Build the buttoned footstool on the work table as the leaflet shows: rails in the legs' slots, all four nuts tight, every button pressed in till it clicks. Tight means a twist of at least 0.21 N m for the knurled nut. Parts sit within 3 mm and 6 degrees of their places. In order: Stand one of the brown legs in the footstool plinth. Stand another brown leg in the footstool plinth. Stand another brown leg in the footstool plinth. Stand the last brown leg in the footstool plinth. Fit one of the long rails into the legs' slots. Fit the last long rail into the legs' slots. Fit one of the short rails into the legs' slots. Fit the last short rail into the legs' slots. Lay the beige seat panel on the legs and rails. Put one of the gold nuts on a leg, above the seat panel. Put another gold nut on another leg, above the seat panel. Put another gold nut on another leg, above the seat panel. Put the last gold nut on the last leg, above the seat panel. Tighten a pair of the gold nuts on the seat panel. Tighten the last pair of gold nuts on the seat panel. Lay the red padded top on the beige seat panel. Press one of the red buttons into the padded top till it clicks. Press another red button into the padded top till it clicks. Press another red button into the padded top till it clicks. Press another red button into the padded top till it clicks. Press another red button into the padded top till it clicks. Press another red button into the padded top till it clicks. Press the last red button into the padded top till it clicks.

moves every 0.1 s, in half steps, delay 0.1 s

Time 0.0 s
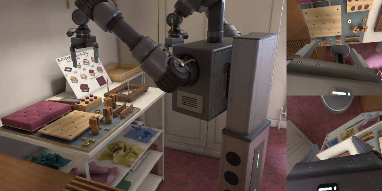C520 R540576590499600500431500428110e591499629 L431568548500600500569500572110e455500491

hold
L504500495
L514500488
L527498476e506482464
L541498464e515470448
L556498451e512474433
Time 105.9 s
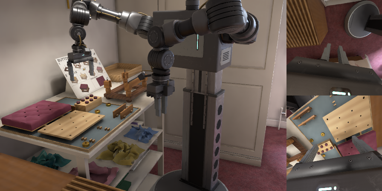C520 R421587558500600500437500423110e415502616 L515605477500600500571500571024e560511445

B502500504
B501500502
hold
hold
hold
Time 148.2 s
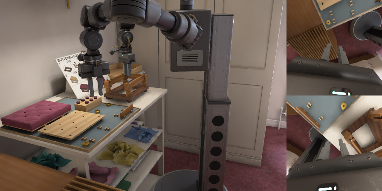C520 R475600603501600500438500578030e463505653 L452586486500600500587500549024e490502443

R494552409498464501500
R495560410498464501500
R495562413498466501500
R497566423500470500500
R497568436500474500500
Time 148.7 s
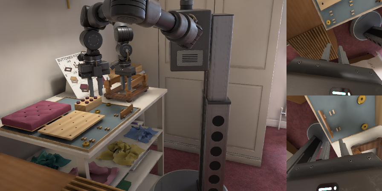C520 R473615579501600500416500554030e461518629 L452586486500600500587500549024e490502443

R497562453498482501500
R496552471498488501500
R499538488
R499526496
R500514500
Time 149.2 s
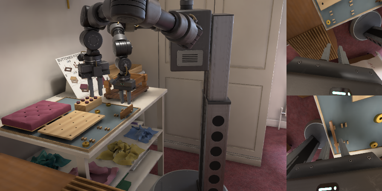C520 R473628570501600500410501543030e462527621 L452586486500600500587500549024e490502443

hold
hold
hold
hold
R499512498
R498526497
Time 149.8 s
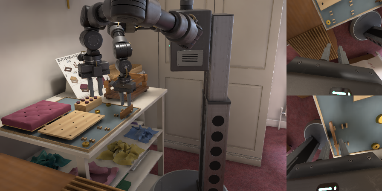C520 R473631570501600500410500543030e462529620 L452586486500600500587500549024e490502443

R498536497500498500500e500544497
R497538500e500548507
R498536501e501542502
R501530502e502536503
R503518500e501528504
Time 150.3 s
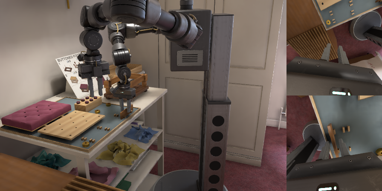C520 R472640569501600500409501542030e462540620 L452586486500600500587500549024e490502443

R500506500498500501470e500518507
R500502500e501514504
R500502500e500502500
Re500502497
hold
